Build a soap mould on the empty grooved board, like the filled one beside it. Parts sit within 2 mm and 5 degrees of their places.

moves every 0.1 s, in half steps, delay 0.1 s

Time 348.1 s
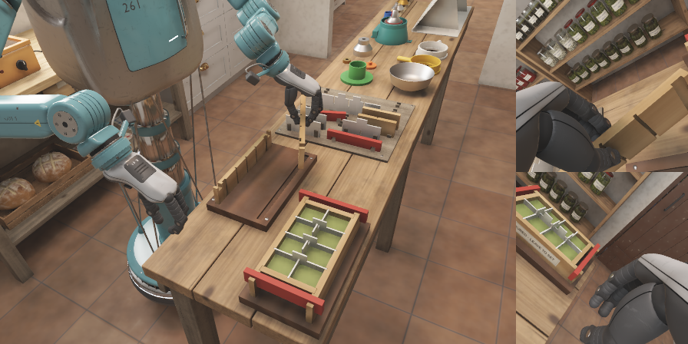C540 R451626369500600500587500451022t515528625i524566626m507565625e360580401 L516631451500600500401500512007t515465624i524443626m506442625e493593528

L455518433500536500500
L462520445500536500500
L474522461498534500500
L485520479498532500500e508498506
L494530491498522500500e507502511
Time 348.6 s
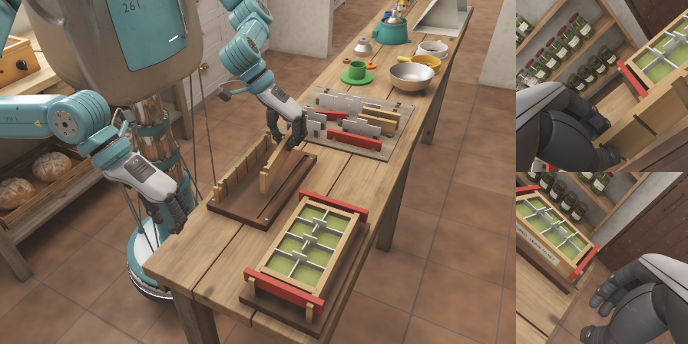C540 R451626369500600500587500451022t515528625i524566626m507565625e360580401 L506637436500600500410500543007t515465624i524443626m506442625e488592520

L499548496498510500500e495510505
L498560500
L498556500
L500546500500500500500
L502532500
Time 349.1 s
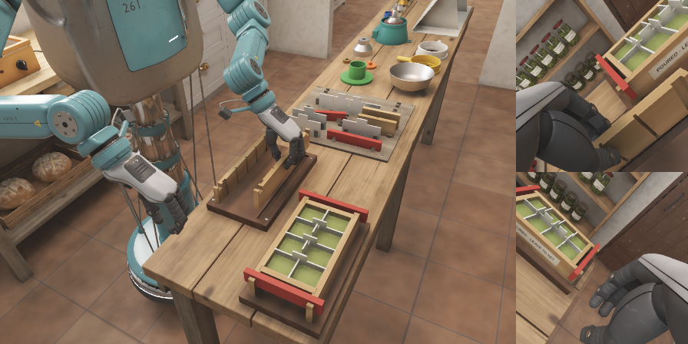C540 R451626369500600500587500451022t515528625i524566626m507565625e360580401 L505650436500600500413500549007t515465624i524443626m506442625e487594522

L500518500
hold
L500502500
L500500500
Lt500490497i500506498
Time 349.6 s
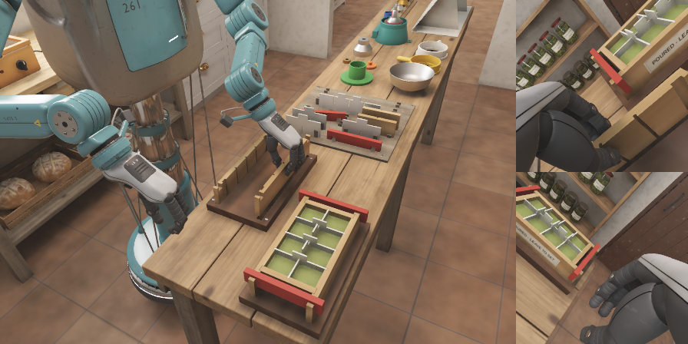C540 R451626369500600500587500451022t515528625i524566626m507565625e360580401 L505653436500600500413500549007t515465624i524443626m506442625e485595521

L500502500
L499506502497498497500
L499510502
L499510502497498497500
L500508500
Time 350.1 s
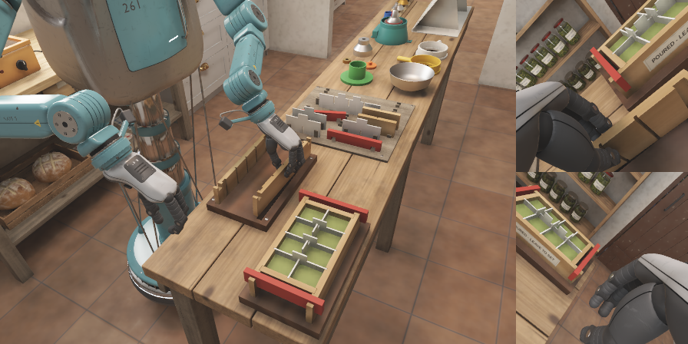C540 R451626369500600500587500451022t515528625i524566626m507565625e360580401 L505655436502600498413502548007t514465624i525443626m506442625e484596522

L500506500498500499500
L500506500
L500508502
L500508500
L500510500
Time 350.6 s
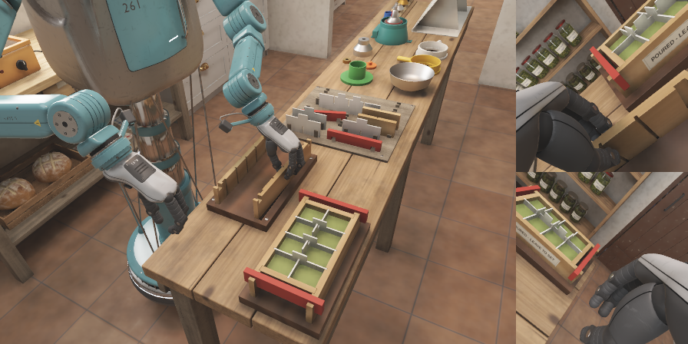C540 R451626369500600500587500451022t515528625i524566626m507565625e360580401 L505656436503600497413504548007t514465624i525443626m506442625e484596522

L500510502
L499510502
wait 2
Lt503490497
L500506502
L500502502
L500498502
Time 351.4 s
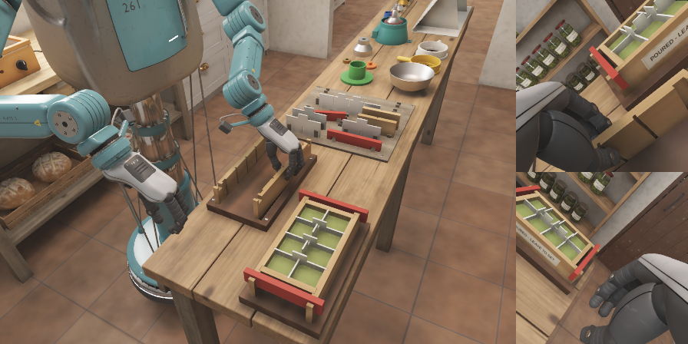C540 R451626369500600500587500451022t515528625i524566626m507565625e360580401 L505657436503600497413504548007t514465624i525443625m506442625e483596522

L500498502500498500500
L500498500500496500500
L498496500500494500500
L500496500498494500500
hold
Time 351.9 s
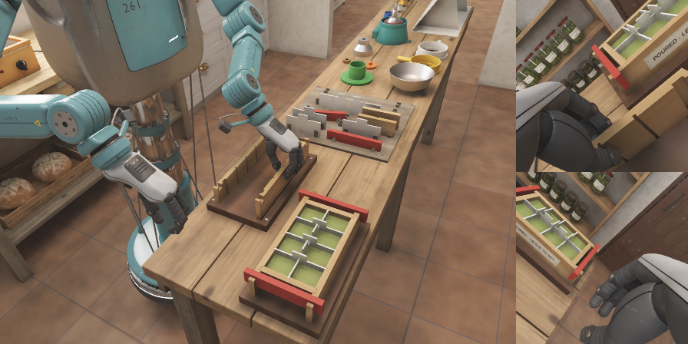C540 R451626369500600500587500451022t515528625i524566626m507565625e360580401 L505656436503600497411504545007t515465624i525443626m506442625e483596522

L500498500500498500500
hold
hold
hold
L500498500500502500500
L502498500502504500500
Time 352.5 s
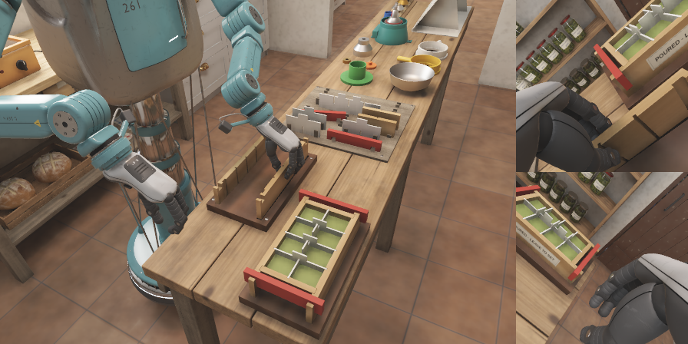C540 R451626369500600500587500451022t515528625i524566626m507565625e360580401 L505656436503600496410504544007t515465624i525443626m506442625e483596521

hold
hold
hold
L498500500
L498502500498500500500
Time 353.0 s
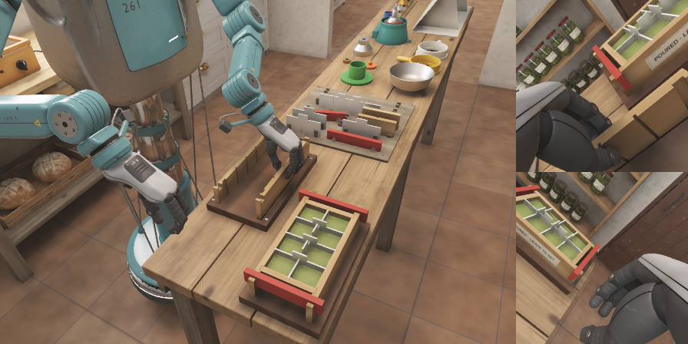C540 R451626369500600500587500451022t515528625i524566626m507565625e360580401 L505656436503600497411504546007t515465624i525443626m506442625e483596521

L500504500
hold
L498502500
hold
hold
